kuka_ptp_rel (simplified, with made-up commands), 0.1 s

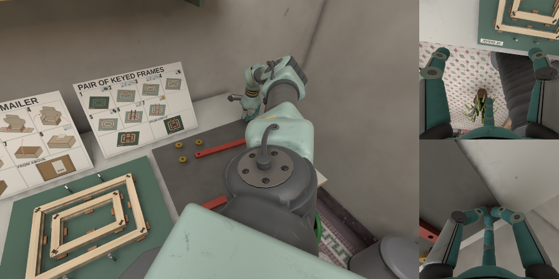R joints 73 87 -119 39 -72 64 -151, 204 -841 27, 3 -13 -99, -21 -97 13, 2, tips 0 -11 147, 8 6 147, -6 3 146. L joints 108 27 -94 107 -108 109 -45, 444 85 279, 0 0 -100, 0 -100 0, 142, tips 0 82 147, 71 -41 147, -71 -41 147. Torso joints 440. Base. Head -65 44. Camera 59 -78 619, 30 -65 -70, -91 -42 0

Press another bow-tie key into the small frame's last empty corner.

R: PTP_REL {A1 2.09, A2 1.21, A3 0.97, A4 1.63, A5 -3.99, A6 1.25, A7 1.21}
R: GRIP(0.0)
